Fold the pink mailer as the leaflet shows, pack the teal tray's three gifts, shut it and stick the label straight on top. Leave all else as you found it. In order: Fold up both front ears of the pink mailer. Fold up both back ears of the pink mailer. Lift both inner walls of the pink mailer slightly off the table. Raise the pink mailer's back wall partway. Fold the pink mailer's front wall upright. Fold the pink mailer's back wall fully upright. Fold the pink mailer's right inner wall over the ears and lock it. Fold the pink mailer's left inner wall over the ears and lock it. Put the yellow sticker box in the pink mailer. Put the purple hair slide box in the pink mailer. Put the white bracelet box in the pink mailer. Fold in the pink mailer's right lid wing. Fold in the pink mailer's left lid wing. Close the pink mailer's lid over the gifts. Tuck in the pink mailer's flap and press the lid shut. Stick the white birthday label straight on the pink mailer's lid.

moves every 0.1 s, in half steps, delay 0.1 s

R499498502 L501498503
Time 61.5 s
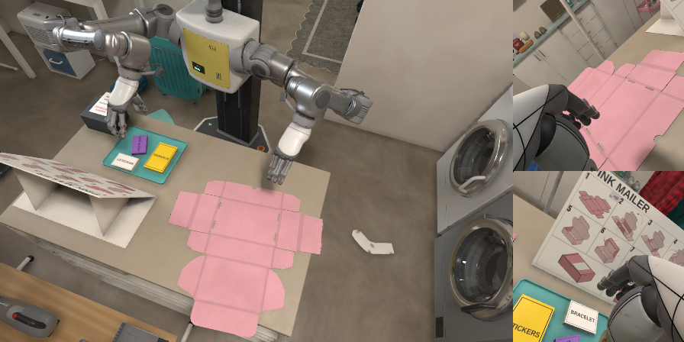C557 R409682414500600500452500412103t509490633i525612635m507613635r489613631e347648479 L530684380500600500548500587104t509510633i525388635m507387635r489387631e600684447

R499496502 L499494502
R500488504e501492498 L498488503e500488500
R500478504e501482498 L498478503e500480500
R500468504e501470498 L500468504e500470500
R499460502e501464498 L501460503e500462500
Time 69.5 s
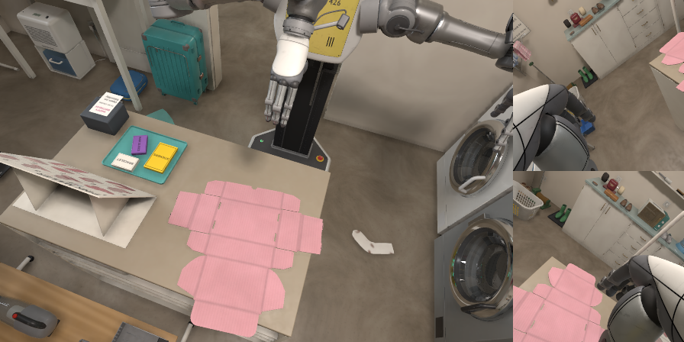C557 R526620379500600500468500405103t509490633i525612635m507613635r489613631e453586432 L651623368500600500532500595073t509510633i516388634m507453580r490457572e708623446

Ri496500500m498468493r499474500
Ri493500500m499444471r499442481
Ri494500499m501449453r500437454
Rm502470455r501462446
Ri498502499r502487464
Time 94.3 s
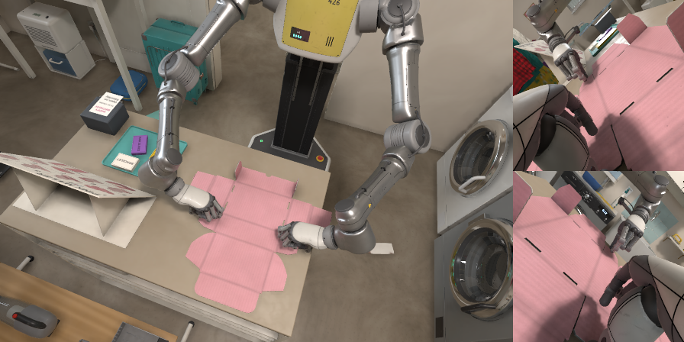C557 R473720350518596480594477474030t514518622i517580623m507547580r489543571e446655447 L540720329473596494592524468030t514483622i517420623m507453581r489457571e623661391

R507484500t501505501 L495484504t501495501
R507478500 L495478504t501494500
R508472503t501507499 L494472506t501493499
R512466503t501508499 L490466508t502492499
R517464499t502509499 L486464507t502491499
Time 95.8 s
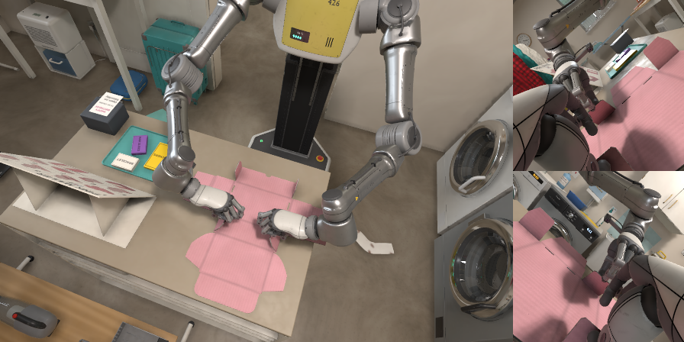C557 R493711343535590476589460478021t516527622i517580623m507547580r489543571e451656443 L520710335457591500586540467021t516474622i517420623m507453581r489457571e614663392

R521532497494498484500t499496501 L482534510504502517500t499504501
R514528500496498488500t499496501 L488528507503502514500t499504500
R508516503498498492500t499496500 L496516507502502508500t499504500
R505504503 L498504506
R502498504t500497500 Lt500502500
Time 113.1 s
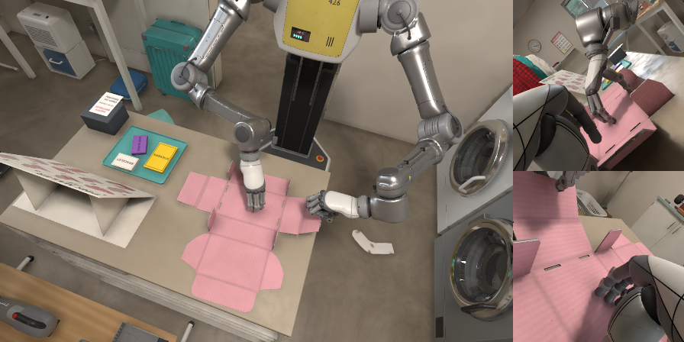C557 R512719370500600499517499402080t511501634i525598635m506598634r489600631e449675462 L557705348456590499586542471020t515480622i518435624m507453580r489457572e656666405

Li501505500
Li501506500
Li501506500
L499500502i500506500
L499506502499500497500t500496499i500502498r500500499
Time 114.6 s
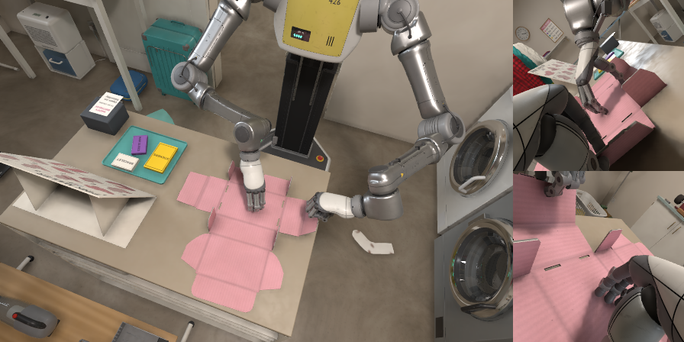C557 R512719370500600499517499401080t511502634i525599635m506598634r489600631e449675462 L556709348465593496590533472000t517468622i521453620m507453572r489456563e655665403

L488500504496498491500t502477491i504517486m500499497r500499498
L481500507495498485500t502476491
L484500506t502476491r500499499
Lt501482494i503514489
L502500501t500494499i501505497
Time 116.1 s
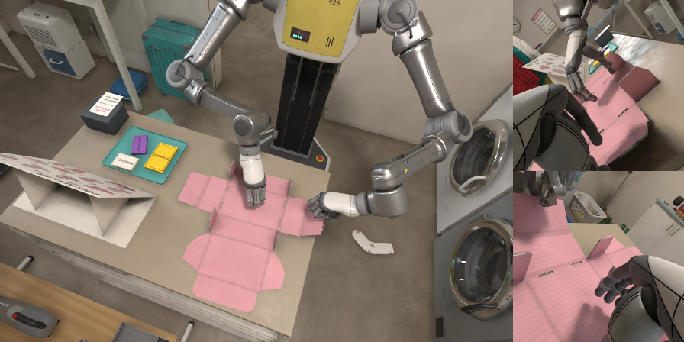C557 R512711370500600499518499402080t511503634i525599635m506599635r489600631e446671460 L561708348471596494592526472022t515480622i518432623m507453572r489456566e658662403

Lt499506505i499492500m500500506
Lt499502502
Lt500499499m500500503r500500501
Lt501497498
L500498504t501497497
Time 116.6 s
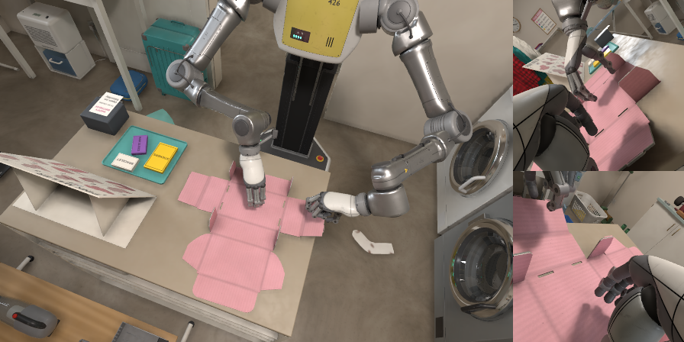C557 R512711370500600500518500402080t511502634i525599635m506599635r489600631e446671460 L561708348471596494592526472034t513486627i517420623m507453580r489456571e659662403

Lt501497497
Lt501497497
Lt501497497
hold
Ri500501500m500499500 Lt501498499
Rt500497501i498505501m499486497r500492499 Lt501497500
Rt499493500i495509500m499462481r499465490
Rt498490499i493509499m500455460r500447464
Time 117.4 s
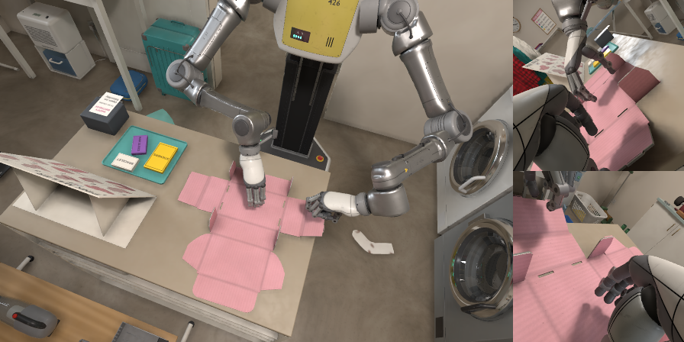C557 R512712370500600500518500402079t510500634i524603636m506590634r489594631e446671460 L561708348471596494592526472027t515480622i517420623m507453580r489456571e659662403

Rt499491499i494508499m501466451r500456447
Rt499494499i496505499r502479457
Rr501496479
Rm500499496r501499493
Rr500501495
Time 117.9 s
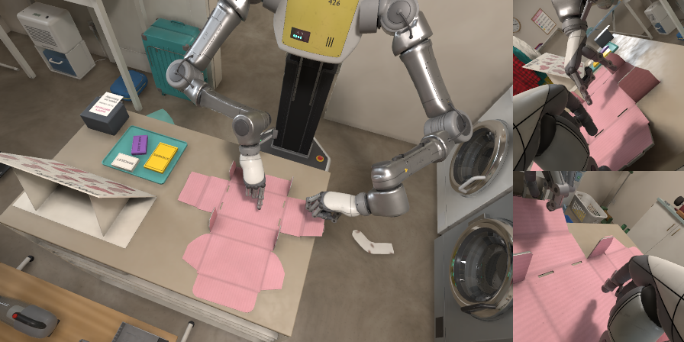C557 R512712370500600500518500402073t509490633i516613634m506547582r489542576e446671460 L561708348471596494592526472026t515479622i517420623m507453580r489456571e659662403

R492494502498492499500t501505501i500497501 L492494505497498498500t499504501i499496501
R477488502494480498500t501509501i500493501 L477488509492498495500t498507505i499492505
R467482503492470497500t502511500i500490501 L467482515488498492500t498511508i500490508
R465482503492464497500t502510500i500490500 L463480517488498490500t498510506
R463480502492464497500t502509499i500490500 L464480515485496490500t499504503
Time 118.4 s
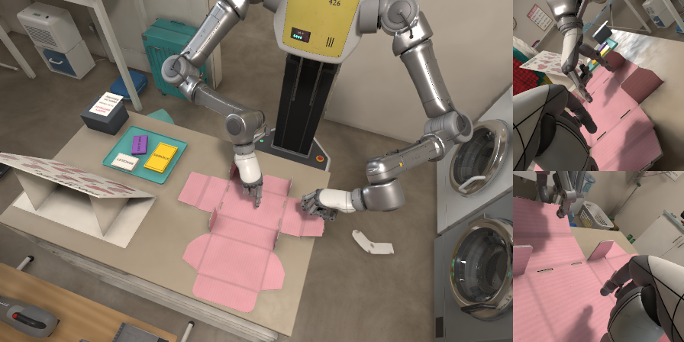C557 R507709370501600496533496406058t510501634i516603636m506547581r489543572e438665463 L556705349475596488594520472040t513488629i516410630m507453580r489456571e657661402

R463480502490464496500t502510496i500490497 L464482515487496491500
R466480502490464496500t503510492i500490493 L464482515487496491500
R465482503492466497500t503510490i500490491 L464482515487498491500
R463480502492466497500t502509492i500491491 L464484515487498491500
R463480502492466497500t501503496i500496495 L461484516487498491500
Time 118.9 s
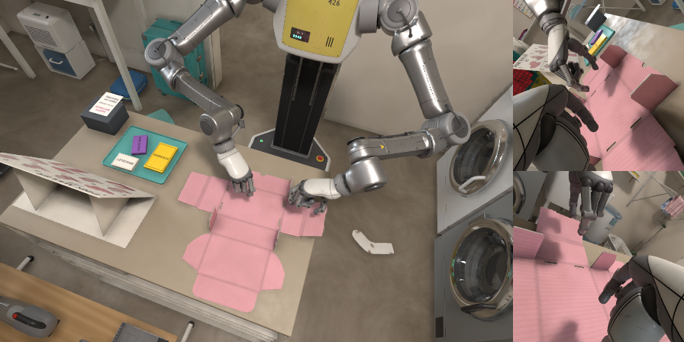C557 R498705370505599489562488422033t514517625i516586627m506547581r489543572e427652467 L547701352484596475596509473042t512490631i517409632m507453580r489456571e653661399

R464480501492466497500t500501499i500496498 L459488516488498492500
R464482501492464497500 L457490515490498494500
R464480501492464497500t500501500 L456496517492498495500
R466480502492466497500t500502500 L457502515
R467480503492466497500t500501501i501498499m500500499 L457506515496500500500
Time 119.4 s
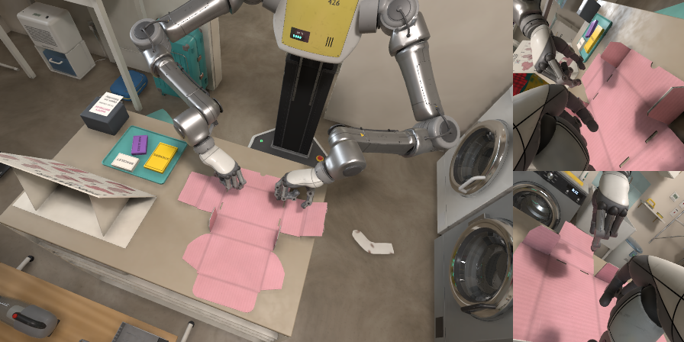C557 R488700370512598484582481447028t515519622i517580624m506547581r489543572e422638467 L536699356491594467597500474042t512490630i517409632m507453580r489456571e643663397

R467480503491464499500t500504500i501495498m500500497r500500497 L458508514
R457486504492464497500t500501500i500501500m501500500r501500500e506502490 L458512514
R442494508492468497500t500501499i500499500m501500500r501500500 L461516513
R426506515494476498500i499503501m500500501r500500502 L464522512
R414522523 L466526512
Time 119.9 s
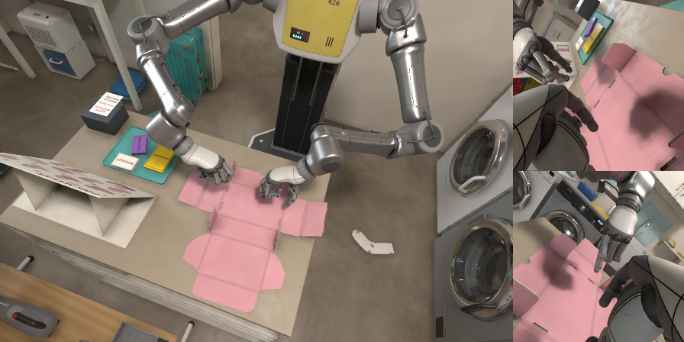C557 R476697370519596480594476475025t515522622i517578623m507547580r490543571e422639468 L525703358491593466597500474042t512490630i517409632m507453580r489456571e634667397

R409534527502496501500 L472532511
R409540527502498501500e499514513 L477536509
R424552523e505518503 L484540506
R443572518e515532495 L487542506
R468568513e518534490 L491532504
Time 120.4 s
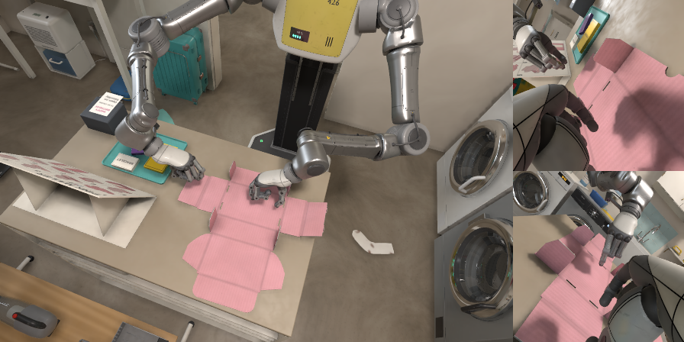C557 R454708376521596480594475478025t515522622i517580624m507547580r489543572e421644472 L518712360491594466597500474042t512490630i517409632m507453580r489456571e628672399

R487536506 L496514502
hold
hold
L503498502
hold
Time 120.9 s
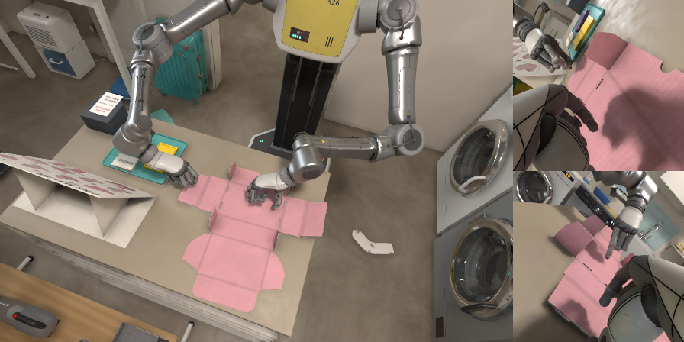C557 R451715377520596481595476478025t515522622i517580624m507547580r489543572e422646472 L517716361491593465597500474042t512490630i517409632m507453580r489456571e627673400

hold
R504496500 L504498500
L504498500
hold
hold
R508506503500502500500 L505512503
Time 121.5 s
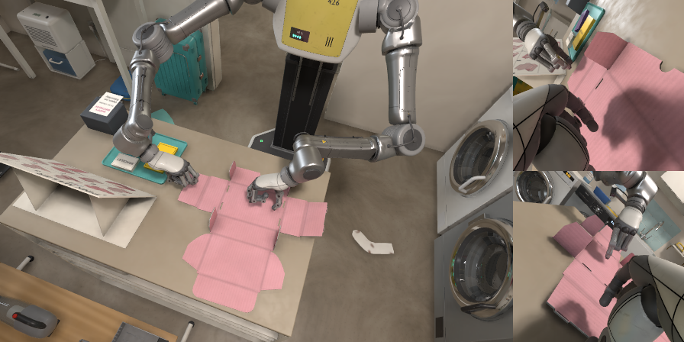C557 R451715377520596481595476478025t515522622i517580624m507547580r489543572e422646472 L517716360491593465597500474042t512490630i517409632m507453580r489456571e627673400

R513514506 L508524503
R514518504 L506526502
R511516502 L504520500
R507516500 L504520500i500499501
R507514500 L504524500
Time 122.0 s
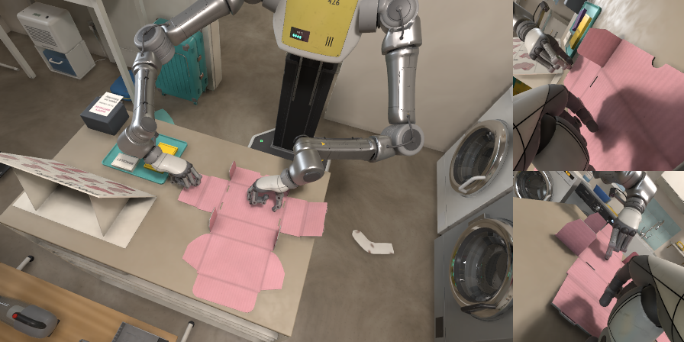C557 R453719378520596481594476478025t515522622i517580624m507547580r489543572e423648472 L518719361490593465597501474042t512490630i516410631m507453580r489456571e628674401

R512510496
R516504494 L504524500502500497500t500499500i501498501
R513500494t500499500
R509498496
R506492499 Li502497502
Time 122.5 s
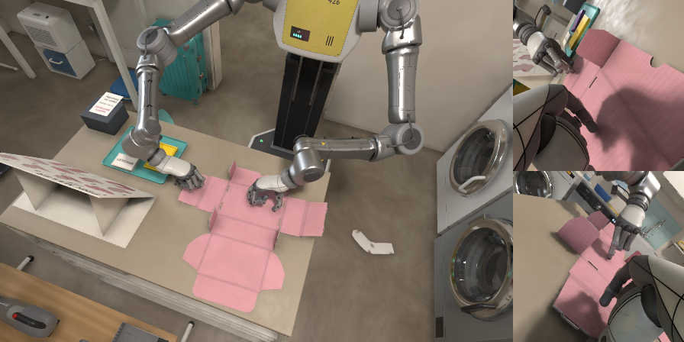C557 R456721377519596481595476477027t515520622i517580624m507547580r489543572e425650471 L518719361490593465596500473042t512490630i515410631m507453580r489456571e627674401

R503482499t500501501
R503476499t500502501
R504474498 Lt500498500i502496502
R507472497t500503500
R509470496t500499500i500498500 Li503496501
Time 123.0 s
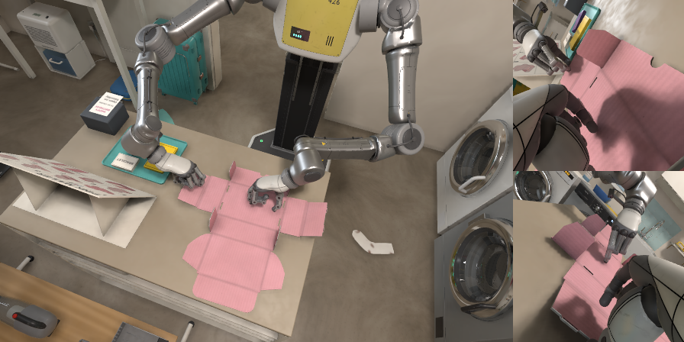C557 R456716377520596481594476477028t515520623i517580624m507547580r489543572e423648472 L518719361489593465596501473042t512490630i515410632m507453580r489456571e628674401

R512468496499500497500t500504499i501495499r500500499e493480496 L503526499i503495501
R513468494499500494500t500504499i501495499m500500498r500500497e495484497
R515468495499498494500t501506499i501496499m500500497 L503526499
R518470495498498492500t500506499i500496499m500500497r500500497
R520474491498498489500
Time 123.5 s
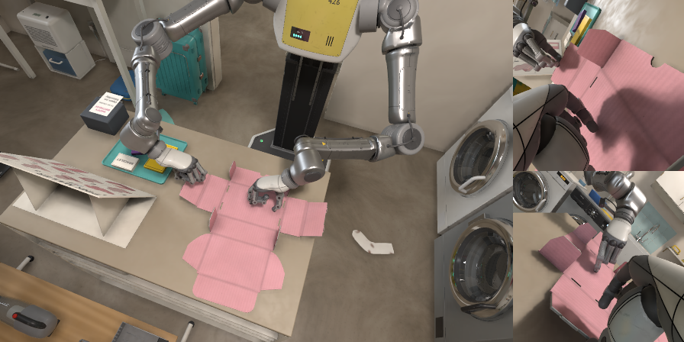C557 R460707376523595480594473478024t515521622i518575623m507547578r489544569e421644472 L518719361489593465596501473042t512489630i516410632m507453580r489456571e628675401

R521480492499498490500t500506499i500497500 Li503495501
R518490495499500494500t500506499i500498500
Rt500506500i500498500
Rt500505500i500498500
Rt500505500i500497500 Li503495502
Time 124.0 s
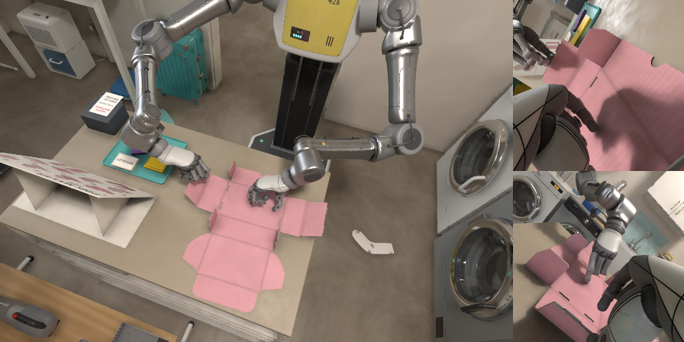C557 R463704375528594478592468479017t516526621i518571622m507547576r489544568e422645471 L518719361489593465596501474041t512489630i516409632m507453580r489456571e628675401

hold
Rt500505500i500497500
Rt500505500i500497500 Li503494501
hold
Rt500505499i500497499
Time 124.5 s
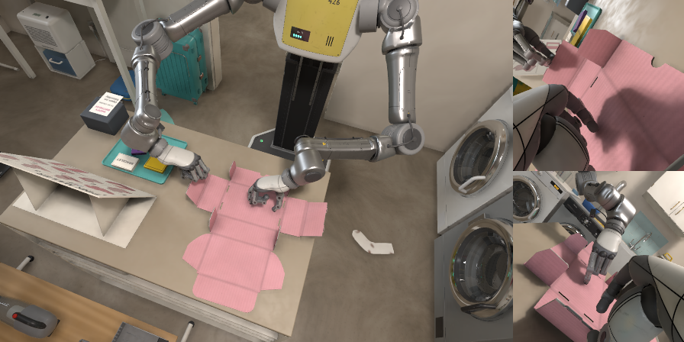C557 R463704375528594478592468479011t516529622i518567623m507547576r489544568e422645471 L518719361489593465596502474041t512489630i516410632m507453580r489456571e628675401

Rt500505499
R508502498t500504500 Li503494501
R520500494t499500500i500503501m500500501r500500501
R527500491t499496501i499508502m500500502r500500503 Lt500501500
R519502493500498500500t499495501i499509502r500500504 Lt500501500
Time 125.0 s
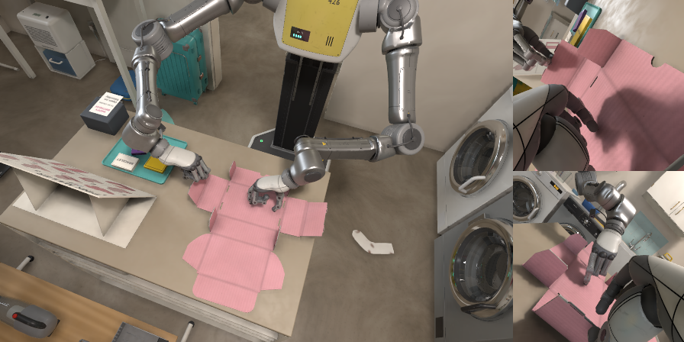C557 R466703374528594479592468479009t517531622i519567622m507547577r489543568e422645470 L518719361489593465596501474041t512489630i516409632m507453580r489456571e628675401

R498504499502500501500t500498501i499504501m500500502
R467508507501500506500t499497500i499504500m500500502r500500501
R446512513502502508500 L502520501
R443516516502502511500t499494499i499506499e490486508 L502506501i503493502
R464502512502502511500t499494500 L502482501
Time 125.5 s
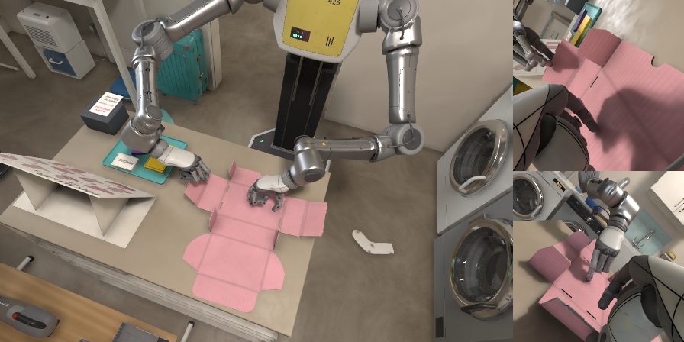C557 R459706375524595480593472478021t515524622i517576624m507547580r489543572e421644472 L518719361489593465596501474042t512489630i516409632m507453580r489456571e628674401

R496462502t500496500 L502448501
R529432495501500503500t500499500i500501500 L502416501i500500499
R553428491t500501500 L502404504i498505498
R551448490 L503422502i497505499
R530474493 L502460501
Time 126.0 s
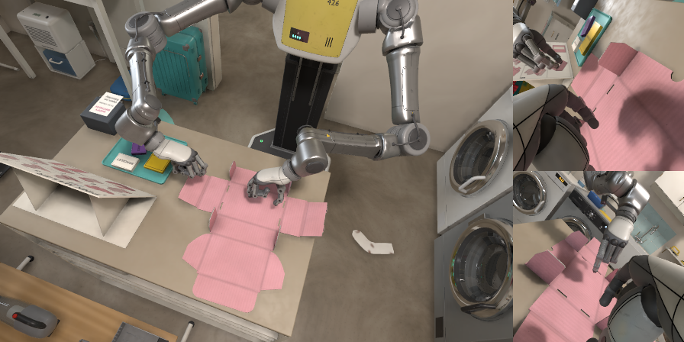C557 R463695375520596481594476478027t515520622i517580623m507547580r489543571e419637472 L518703361491593465596500474044t512490630i518407632m507453580r489456571e628667395

Li499502500
hold
R501498503
hold
hold
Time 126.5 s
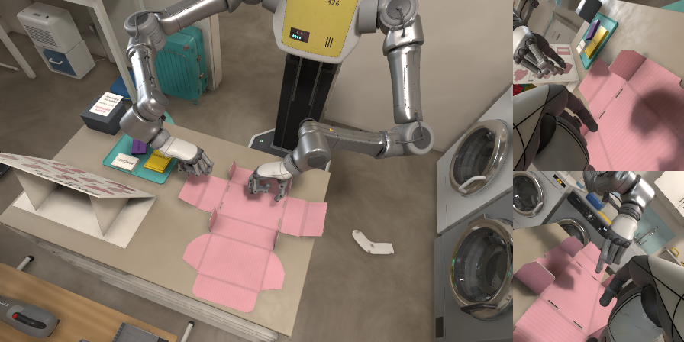C557 R465693374520596481594476478026t515521622i517580623m507547580r489543571e419636471 L518700361491593466596499474042t512490630i516409632m507453580r489456571e628666395

hold
hold
Rt500500501i500503501m500500501
Rt498490507i500517503m499504512r500500505
Rt495472509i502539499m498524532r498507525
Rt493456502i504545494m499565539r497543548
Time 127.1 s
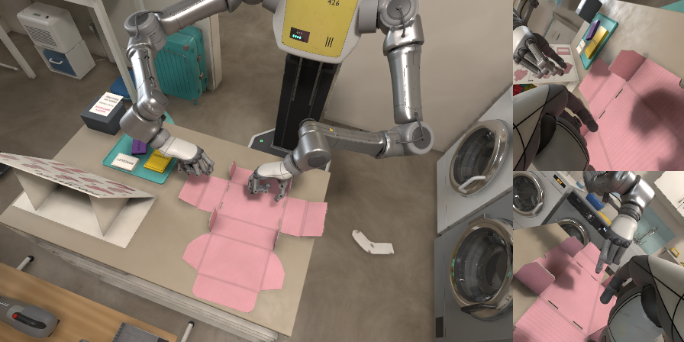C557 R465693374520596481594476478049t512510630i517599626m506552595r489543580e419637471 L518700361491593466596499474042t512490630i516409632m507453580r489456571e628666395

Rt493452486i507536490m501588519r497581538
Rt496467484i507526488r501585512
hold
Rm500511494r502521491
Rr501511493
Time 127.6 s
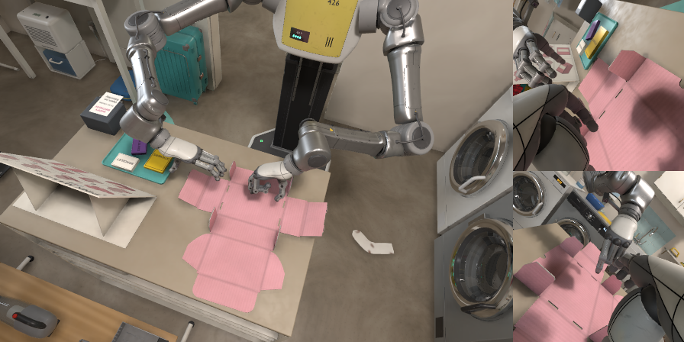C557 R465693374520596481594476478103t506462617i525642612m506640614r488636613e419637471 L518700361491593466596500474042t512490630i516409632m507453580r489456571e628666395

R503498502t500502501i500499501m500501501r500503499 Lt500499499i500500499
R515500502503510502500t501509508i500496504m500495505r500497504 L505496492t501495496i500504496
R533500500508526503500i500492507m500491508r500491508e494484506 L510492478499500502500t502492493i500507493
R546500499508534503500t501509507i500490509m500489509r500490509e493478503 L512490467496500502500t502490493i500510493
R549498498508536503500t501509504i500489510m500489509r500489509 L514490464t502490496i501510496
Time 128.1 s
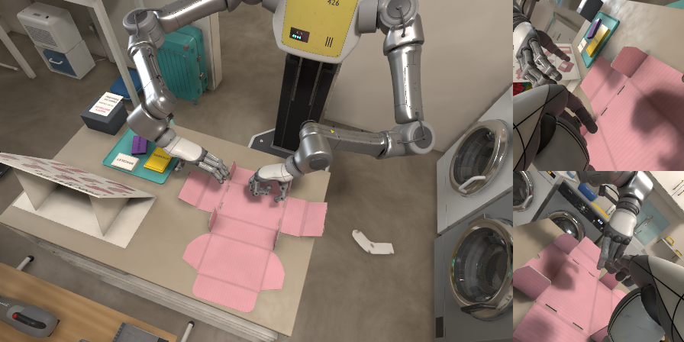C557 R469693374517597482591478466103t506470623i525637617m506636619r489634616e418635472 L519699357490593465596500474033t514483625i516415626m507453580r489456571e629665394

R549500498508536503500t501511504i500489509m500489509r500489508 L514492464t501492498i501510498
R547500497508538503500t501509503i500489508m500489508r500489508 L511490464497500501500i501506500
R546502499508536503500i500489507m500489507r500489507 L510490466i501505500
R549500501508536503500i500489507m500489506r500489506 L513490465497500501500t500497500i500504500
R549500501508536503500t500501500i500489506m500489504r500489503 L513492465t501496500i500503500
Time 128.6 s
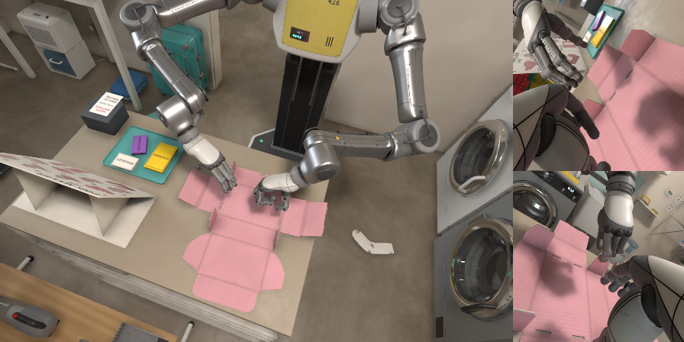C557 R481694373508599487573485434103t508483630i525618632m506617633r489615630e418630471 L522697347490592463596500473017t516474622i518428624m507453580r489456571e629660392

R550500499506536502500t500503501i500488503m500489502r500489501 L513490465497498501500
R549502498507536500500t501506504i500488502m500489501r500489500 L512490467t500499500i500503499
R547502497509536501500t501509504i500489500m500489500r500489500 L513490465496500502500i500501500
R547502497508536503500t501510503i500491500m500495500r500495500 L510490466t500499500i500499500
R547500497508536503500t502511502i500497500m500495500r500496500 L513490465497500501500t500498500i500499500
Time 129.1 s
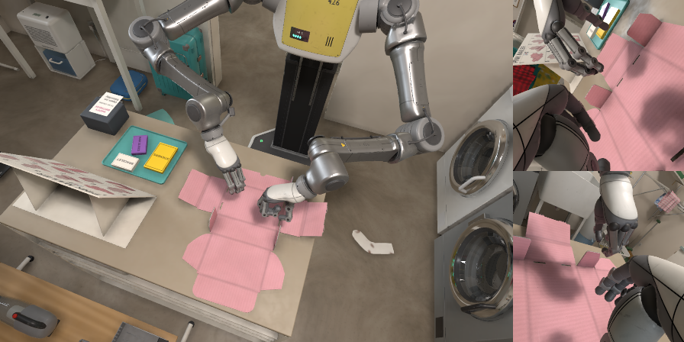C557 R494695372503600493548492413092t509492633i525599636m506600635r489599631e424642466 L524695337489592461597500474013t516471622i518430624m507453580r489456571e629657390

R547502497508536503500t502510501i500497500m500496500 L512492467
R547502497508536503500t501505500i500501500m501500500r500501500e542530456 L510494466497500501500
R550522496508532503500t500509501i500495500m500498500e547536456 L510502469497500501500
R554550497505526503500t500499500i500501500m500502500e555550462 L510512473497500501500
R553578498503516502500t500501500 L506522483
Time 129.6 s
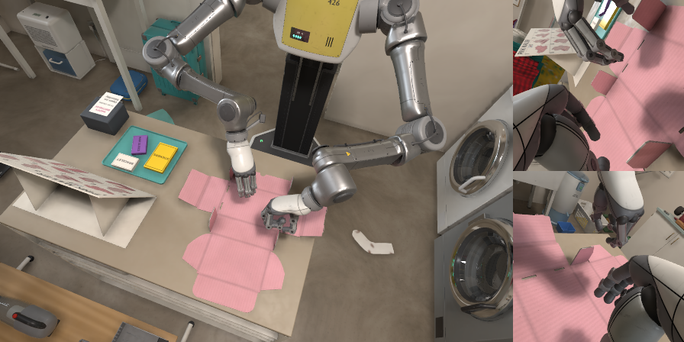C557 R506700371500600500520500402077t511504635i525596636m506598635r489599631e435653457 L527696328489591460596500474012t516469622i518429623m507453580r489456571e628655388

R545590500t500506500i500498500m500499500 L502530494
R529568502t500516500i499491500m500495500 L502526501
R512530503t500497499i500502500m500501500
Rt499495499i500503500m500501500r500498500
R501498503500500500500t499491499i500507500m500503500r500501500
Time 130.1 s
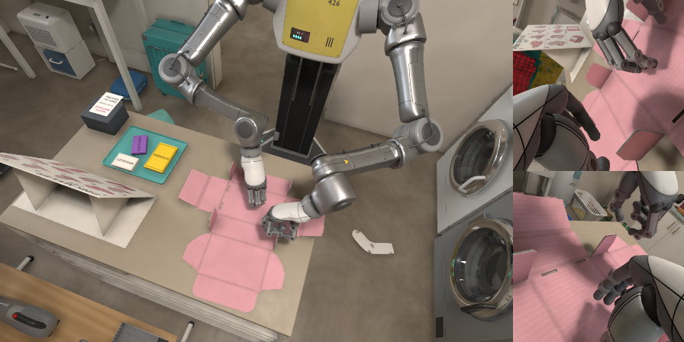C557 R513714371500600500517500401075t511506634i525597636m506598635r489599631e442662456 L527700327489591459596500474012t516469622i518429623m507453580r489456571e627656389

Rr500501500
Rr500501500
hold
R499498502
R497498501 L498496503
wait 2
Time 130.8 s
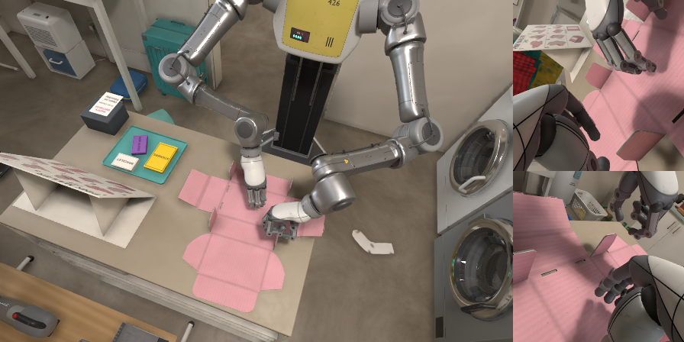C557 R512714370500600500517500401080t511503634i524599636m506599635r489600631e442662456 L527700327489591459596500474012t516469622i518429623m507453580r489456571e627656389

hold
R503516502 L502520501
R506532502500502500500 L504542500500502500500
R504534500 L504552500
R500526500 L502546501t500499500i500501500
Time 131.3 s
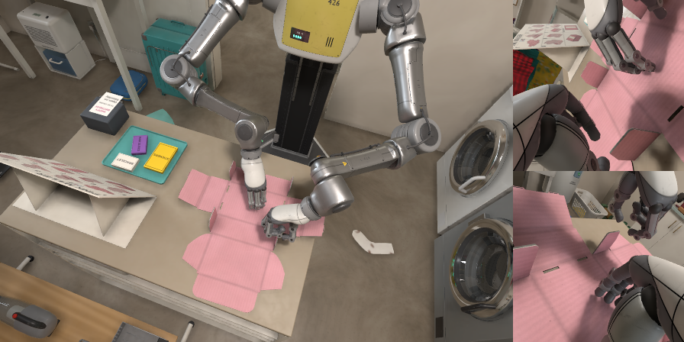C557 R513718370500600501516501401080t511503634i524599636m506599635r489600631e444665456 L527706326489591460596500473012t516469622i518429623m507453580r489456571e626659390

R500524504 L501538503t500498500
R500530504m500503501 L499530502t500492498i501508497m500500498r500500499
Ri501500499 L498516499t500498500i500502500m499500500r500500501
Lt500495499i501504499m500500499r500500499
Rm500504501 L501502498t500502501i500498502m500500501r500500501
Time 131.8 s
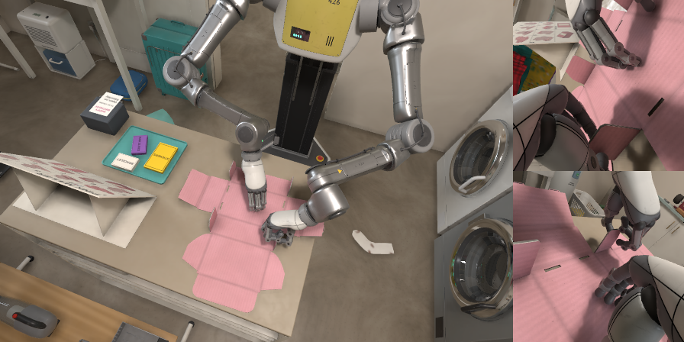C557 R513719370500600499516499401079t511502633i524599635m506597634r489600631e445666456 L527714327488591459596500473005t517465621i518434622m507453579r489457571e625662392

R498530506i501501500m500505502 L500500500t500500501i500500501
Lt500497501i500503501
Rt500502501m501506502 Li500505500
Rm501507502 Lt501495500i500505500
Lt501495500i501505500
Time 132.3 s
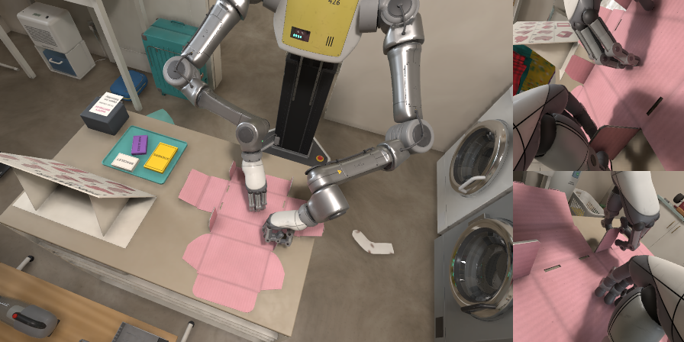C557 R513719370500600499516499401079t511502634i525599635m506597634r489600631e445666456 L528714327488591459596500473000t518462622i519437624m507453580r489456571e625662392

Ri501501501m501508503 Lt500499500i500505500
Li501505500
Rm500509502 L498500499t500498499i500501499
R498532506503500499500t500502500i500501500m500510502 Lt501492497i501505497m500500499r500500499
L500494504t502484493i502512492m500500497r500500497
